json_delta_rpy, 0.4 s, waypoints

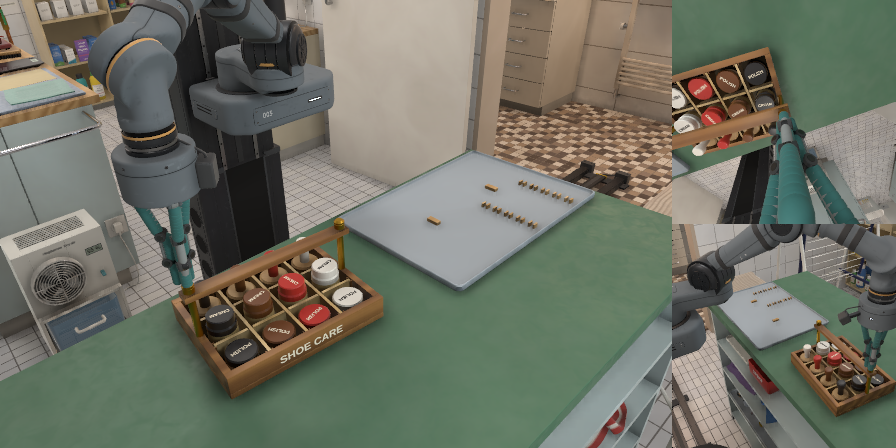R 490 -401 152, -1 -1 -100, 38 -92 1, 2. Base. Camera 1102 -609 602, -66 53 -53, 65 76 -5

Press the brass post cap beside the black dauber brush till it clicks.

{"arm": {"position": {"x": 0.1, "y": 0.1, "z": 15.9}, "rotation": {"roll": 0.1, "pitch": 0.2, "yaw": 0.1}, "grip": 0.00}, "base": {"forward": 0.0, "left": 0.6, "turn_left": 0.0}}
